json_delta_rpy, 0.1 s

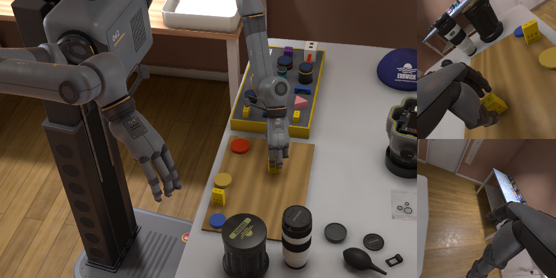R 421 -477 600, -1 0 -100, 87 -50 -1, 96, tips 17 -13 122, 29 106 123, 6 107 125, -18 107 121. L 490 126 71, -1 0 -100, -41 91 1, 38, tips 17 -19 124, 26 -74 125, 6 -74 125, -13 -41 66. Base. Camera 894 -1243 1517, -30 66 -69, 93 35 -7

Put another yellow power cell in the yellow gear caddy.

{"left": {"grip": 0.35, "middle": {"middle_x": 0.0, "middle_y": -1.2, "middle_z": 0.0}}}
